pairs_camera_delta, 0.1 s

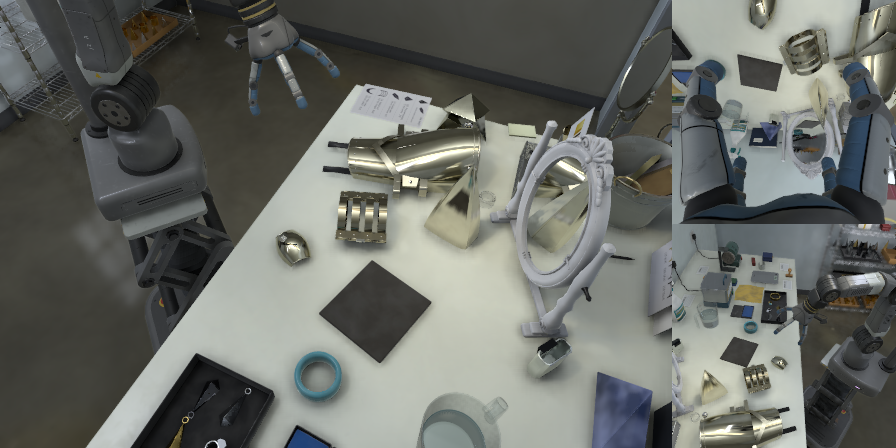R -71 -232 817, 37 76 54, 90 -43 -2, 126, tips 0 -77 120, 76 0 121, 0 76 121, -76 0 121. Camera 865, -1 -62 -78

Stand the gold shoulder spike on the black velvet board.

position x=+21 y=+8 z=+11 rotation rx=+11.6 ry=+16.4 rz=+7.9 thumb thumb_x=+0 thumb_y=-2 thumb_z=-1 index index_x=+3 index_y=+0 index_z=-2 middle middle_x=+0 middle_y=+3 middle_z=-2 ring ring_x=-3 ring_y=+0 ring_z=-2
